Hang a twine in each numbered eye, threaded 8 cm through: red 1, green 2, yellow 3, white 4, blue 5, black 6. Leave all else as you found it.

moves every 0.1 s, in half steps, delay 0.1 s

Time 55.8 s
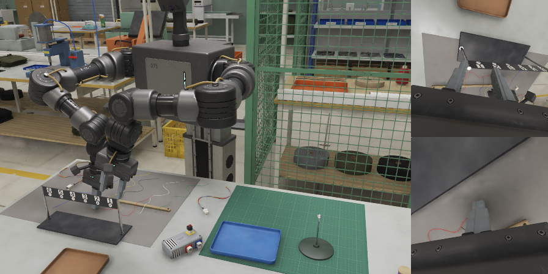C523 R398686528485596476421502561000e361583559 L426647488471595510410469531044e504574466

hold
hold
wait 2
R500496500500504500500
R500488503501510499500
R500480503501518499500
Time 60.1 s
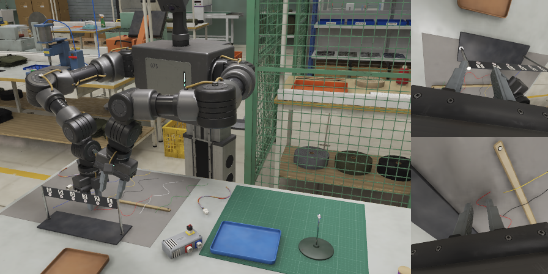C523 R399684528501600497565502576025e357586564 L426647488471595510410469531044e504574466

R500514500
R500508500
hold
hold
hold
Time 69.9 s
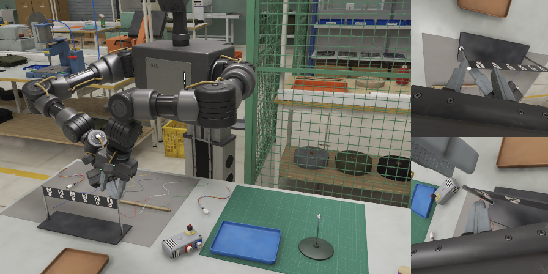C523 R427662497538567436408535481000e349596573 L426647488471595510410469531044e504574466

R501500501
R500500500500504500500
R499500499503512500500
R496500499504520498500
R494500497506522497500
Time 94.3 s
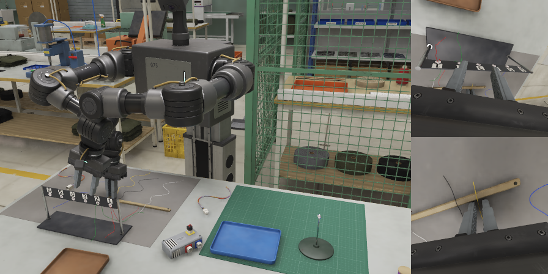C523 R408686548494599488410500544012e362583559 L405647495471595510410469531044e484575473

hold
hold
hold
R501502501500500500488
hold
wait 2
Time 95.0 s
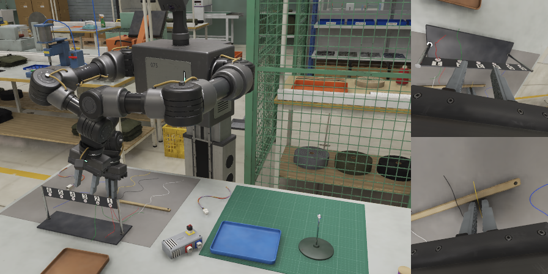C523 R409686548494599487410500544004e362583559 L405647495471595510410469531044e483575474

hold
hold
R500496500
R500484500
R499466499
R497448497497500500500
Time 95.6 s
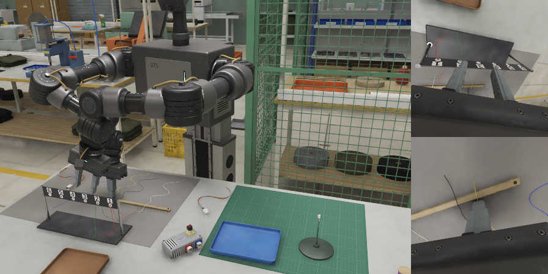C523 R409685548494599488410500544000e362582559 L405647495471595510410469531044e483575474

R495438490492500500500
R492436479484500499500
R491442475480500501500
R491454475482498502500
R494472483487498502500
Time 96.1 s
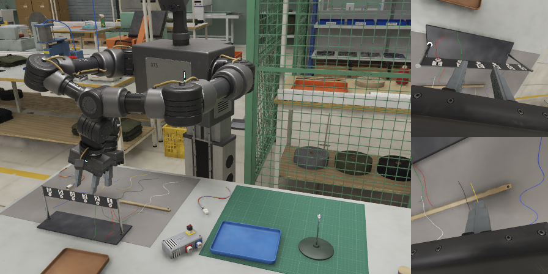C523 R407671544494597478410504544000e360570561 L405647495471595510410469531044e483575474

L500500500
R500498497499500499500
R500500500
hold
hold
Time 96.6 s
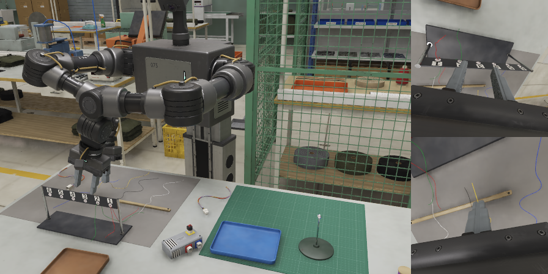C523 R406667542494596473410507543000e359568562 L405647495471595510410469531044e483575474

hold
hold
hold
hold
hold
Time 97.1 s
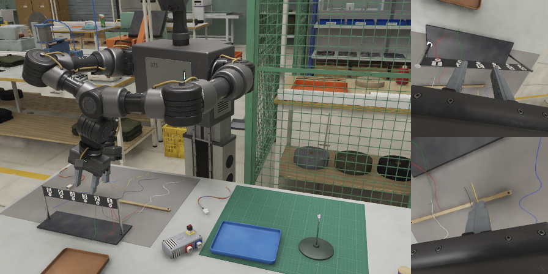C523 R406667542494596473410507543000e359568562 L405647495471595510410469531044e483575474

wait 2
R501496490493500499500
R501494479486498498500
R502492466480494498500
R502490460476492496500e483510515
R504486452470492497500e474522525
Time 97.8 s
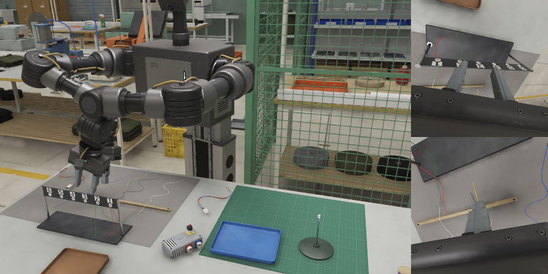C523 R407666537496593463409512540000e357569563 L405647495471595510410469531044e483575474

R504484446466490495500e461536538
R504484443464490494500e452550545
R504484443464490494500
R503486450467492494500
R502484455472492495500
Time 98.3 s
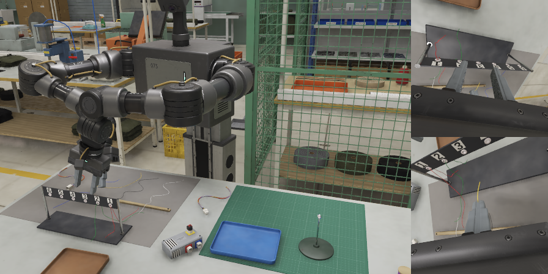C523 R408662524504579439407526527000e348578572 L405647495471595510410469531044e483575474

R499490460479494496500
R498496465486496498500
R495502473491498497500
R495504479496500499500
R497504489
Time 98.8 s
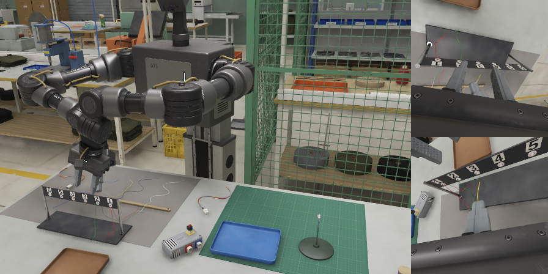C523 R407661515508570429407531520000e341591583 L405647495471595510410469531044e483575474

hold
hold
hold
hold
hold
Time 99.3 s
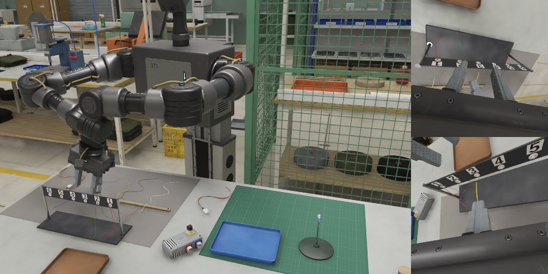C523 R407661514508570429407531520000e341592583 L405647495471595510410469531044e483575474

hold
hold
hold
R497504494 L499506501500502500478
R495510487 L496514502
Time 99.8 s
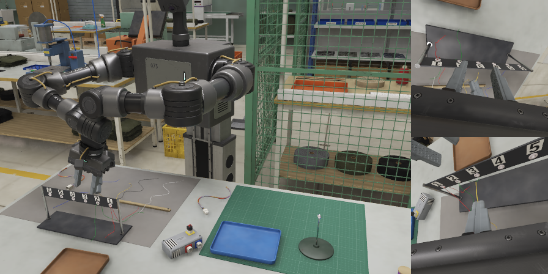C523 R407662514508570429407531520000e341592583 L405647495471595510410469531044e483575474

R495514485 L493522502500500500500
R497514486 L492526503
R497508489 L490530505
L489534506
R500498497 L489534503
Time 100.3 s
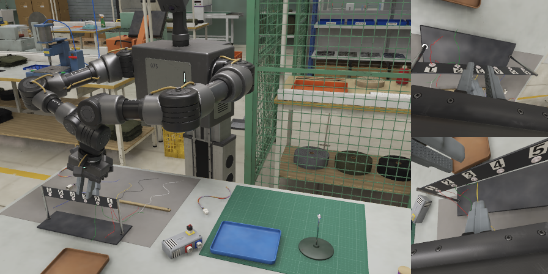C523 R406664511508570429407531520000e341595583 L403653496471595510410469531022e482578474

R500500497 L490532505
R498500496 L492526503
L493522502
R500500497 L496516502
R498500496 L496510502
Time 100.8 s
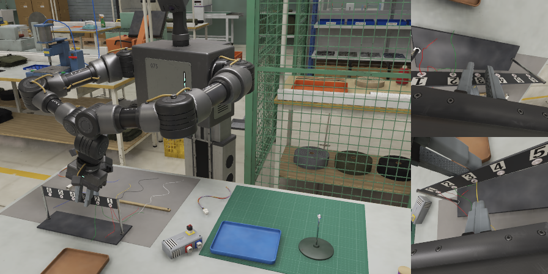C523 R405664510508570429407531520000e341595583 L400660497471595510410469531022e479583476

R500500494
R498500493
R500500492
R497500489
R497500486
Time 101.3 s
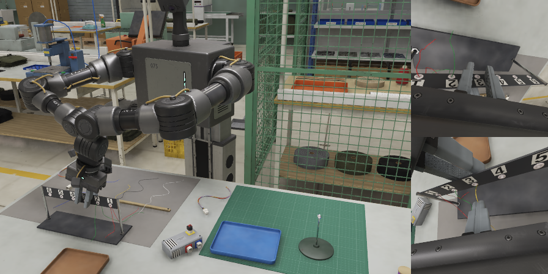C523 R405664508508570429407531520000e342595583 L400661497471595510410469531022e478584476

R495500485
R497498483
R495496482
R495496485
R497496489
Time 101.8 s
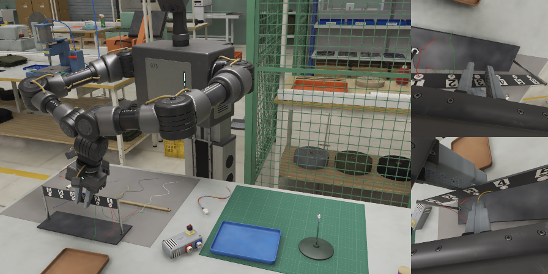C523 R404664504508570429407531520000e342595581 L400661497471595510410469531022e478584476

hold
hold
hold
hold
hold
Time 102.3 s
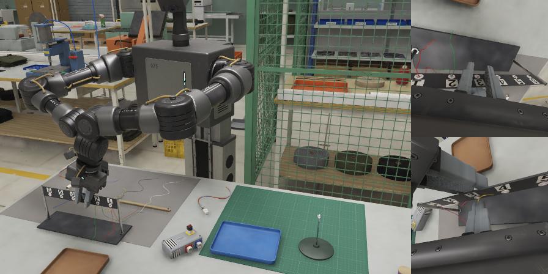C523 R404664503508570429407531520000e343594581 L400661497471595510410469531022e478584476

R499500499
R500498506 L503492500500500500522
R505496515 L507480498
R508494527e496492504 L511466497
R511494529e494490503 L515454495
R509494528 L518450495
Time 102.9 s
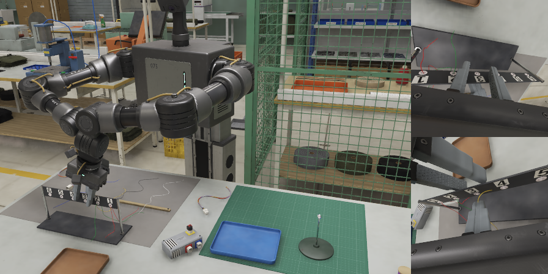C523 R404663506508570429407531520000e342594582 L401657496471595510410469531043e480582475

R508496527 L515454495
R506496522 L511466497
R506496520 L507476498e508476497
R505496515 L504486498
R503498514
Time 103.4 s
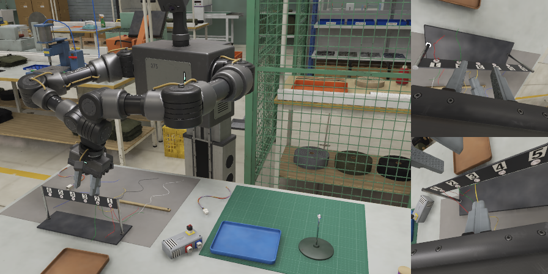C523 R406662512508570429407531520000e341592583 L404647495470595510410469531044e483575474

R503496508
R502500507
hold
hold
hold
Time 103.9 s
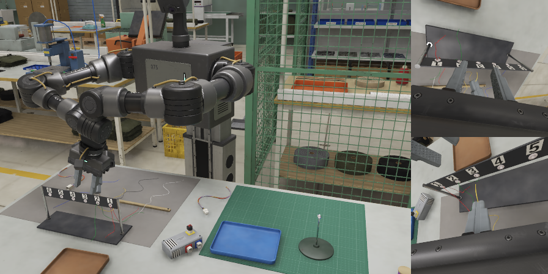C523 R407662514508570429407531520000e341592583 L405647495471595510410469531044e483574474

R498500496
R498502490
R495502487
R495502487
R495502487
R497502492
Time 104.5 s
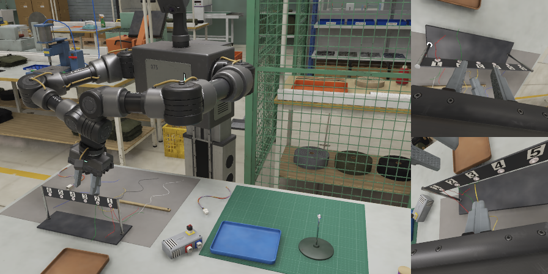C523 R406662512508570429407531520000e341593583 L405647495471595510410469531044e483574474

R497502494
R498502496
hold
hold
hold
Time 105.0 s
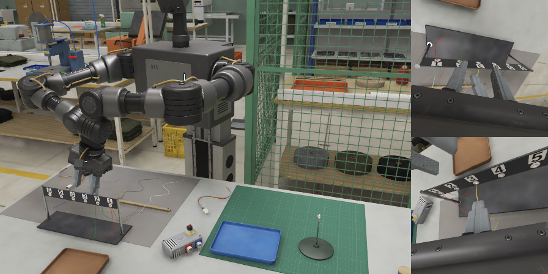C523 R405662510508570429407531520000e341593583 L405647495471595510410469531044e483574474

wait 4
R500500500
R499502499
R498502496
R498502496
R500502494
R498502493 L500500500500500500478
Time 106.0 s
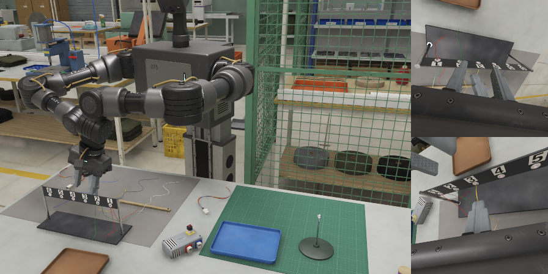C523 R405663510508570429407531520000e341594583 L405647495471595510410469531044e483574474

R498502493 L499508501
R498502490 L494518503
R498504487 L492530503
R498504484 L489536503
R497504483 L487540505
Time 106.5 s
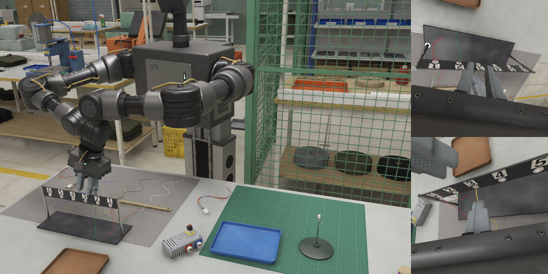C523 R405664507508570429407531520000e342594582 L404650496471595510410469531022e482576474

R497502483 L487540505
R495498485 L489534503
R495496487 L490530505
R497496492 L492522503
L496514502
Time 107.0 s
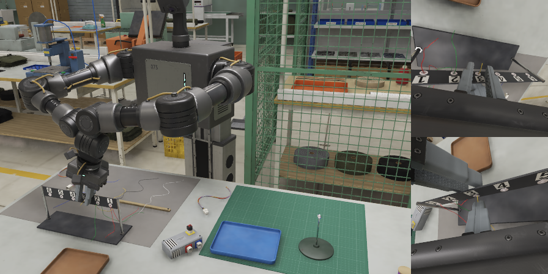C523 R404664503508570429407531520000e342594581 L401659497471595510410469531022e479583476

hold
L500502500
hold
hold
hold
L500500500500500500478
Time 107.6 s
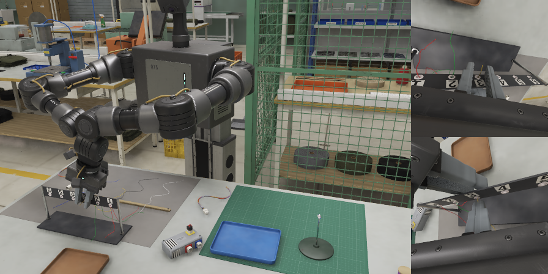C523 R403664503508570429407531520000e343594581 L400661497471595510410469531022e478584476

hold
hold
hold
hold
hold
R501500501500500500512
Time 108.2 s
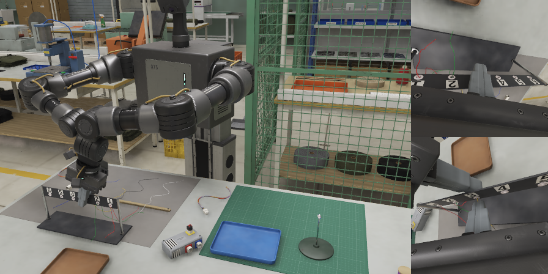C523 R403664503508570429407531520000e343594581 L400661497471595510410469531000e478584476

hold
hold
hold
R500496506500500500508 L499500499
R500492514 L491500495
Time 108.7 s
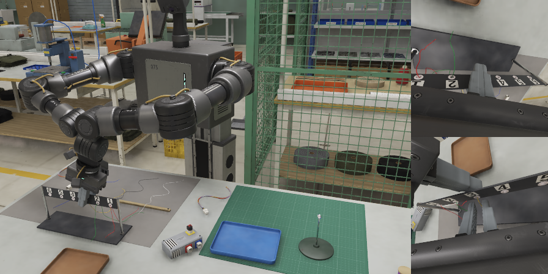C523 R404664503508570429407531520018e343594581 L400661497471595510410469531000e478584476

R501486525 L484502488497500500500
R502480538 L475504482
R506476547503500500500 L468508478496498502500
R511478552506500500500e497458494 L460512473496498502500
R524488545513500501500 L460520473494498503500
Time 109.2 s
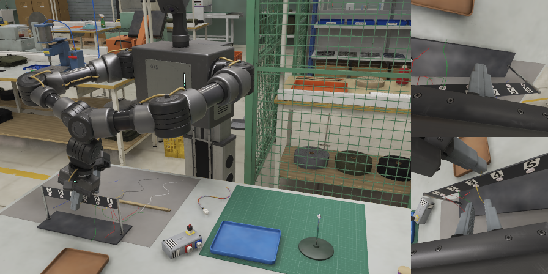C523 R404659512508570429407531521020e340591583 L394663493470595508410469531000e475584478

R538504536524502501500 L464530474494498503500
R547516523533502501500 L474540478494498503500
R551522518537502502500 L481548482494498503500
R553524517538504503500 L487550488493498502500
R553524520538504503500 L487544493493498502500
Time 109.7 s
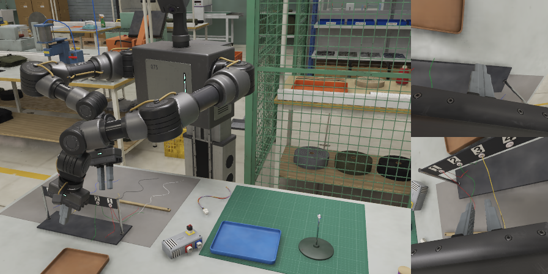C523 R414662519507584447407525528020e351578569 L387672487469595504410469531000e468589484

R553522520538504500500 L491532495
R554520518538504500500 L494522495497498503500
R556522520538504500500 L497514497
R556522520537502502500
R553520520535502500500 L500500500500500500520
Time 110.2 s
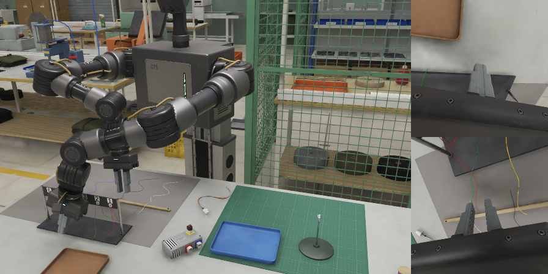C523 R428668524505597477408513538020e370574554 L385679486467595501410469531000e466594486

R549516518533502501500
R543514516530502501500
R537512513524502501500
R529510511520502499500
R523508508516502501500
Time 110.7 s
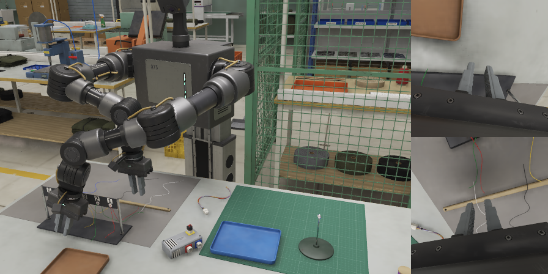C523 R439671528504600502409502541020e384577546 L385678486467595501410469531020e466594486

R514504505510500501500
hold
hold
hold
hold
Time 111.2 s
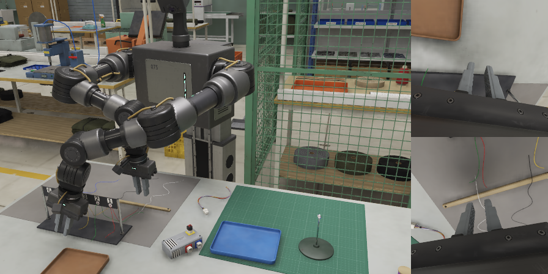C523 R441672529503600508409500542020e388578544 L385678486467595501410469531020e466594486

hold
hold
hold
hold
hold
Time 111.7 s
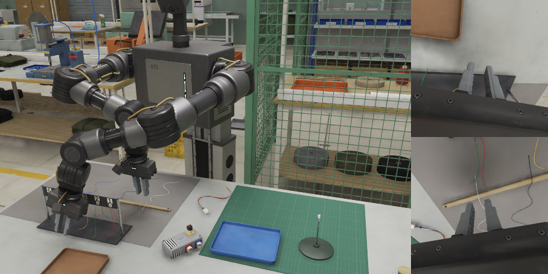C523 R441672529503600508409500542020e388578544 L385678486467595501410469531020e466594486

hold
hold
hold
hold
hold
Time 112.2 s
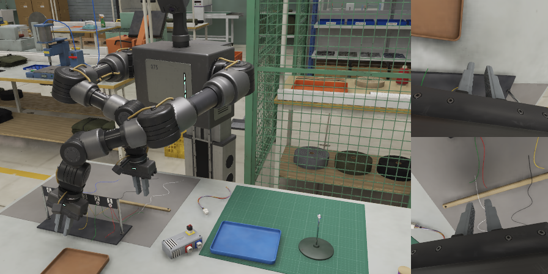C523 R441672529503600508409500542020e388578544 L385678486467595501410469531020e466594486

hold
hold
hold
hold
hold
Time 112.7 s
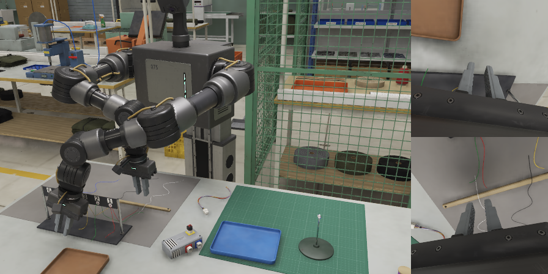C523 R441672529503600508409500542020e388578544 L385678486467595501410469531020e466594486

hold
R500514497497498500490e504500498 L500482500500500500524
R500528494496494502500e507512496 L501462501
R498540493492490503500e510520493 L500438500501500499500
R498542490490488505500 L501426501504502498500
R497538492490490505500 L502414504504502498500
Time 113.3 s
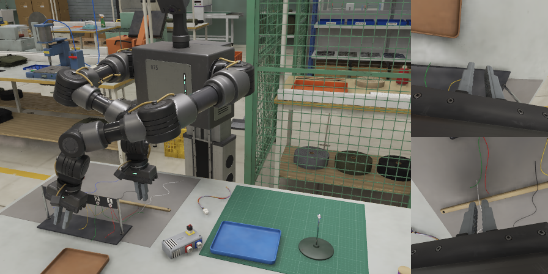C523 R441678528502600504407500537010e389580544 L385670486468595501410469531020e466590485

R500530494493494502500 L507420513504502498500
R500524497496496502500 L518426525506502497500
R500524500 L527436539508502497500
R500520500 L531452546508502497500
R500514500 L532464544506502497500e522474485
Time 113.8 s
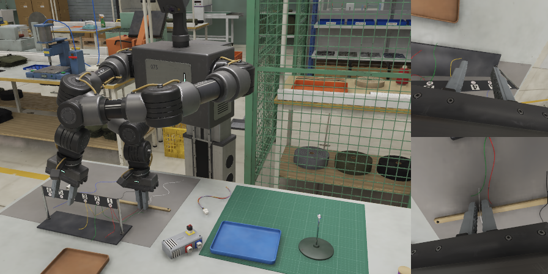C523 R441685527500600500406500533010e391585543 L389651492469595506410469531044e470578482

R500508500 L527476539506502497500
L521484528
L509492517
L503498506501502499500
hold
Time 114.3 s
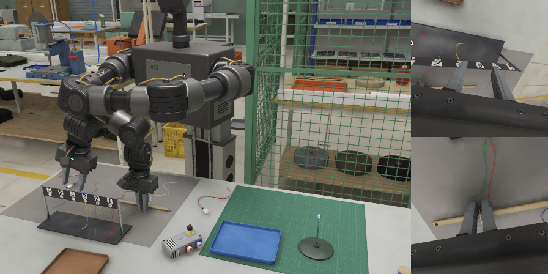C523 R441687526500600500406500533010e391587543 L394647499471595509410469531044e473574480

hold
hold
R500502500500500500490
hold
hold
hold
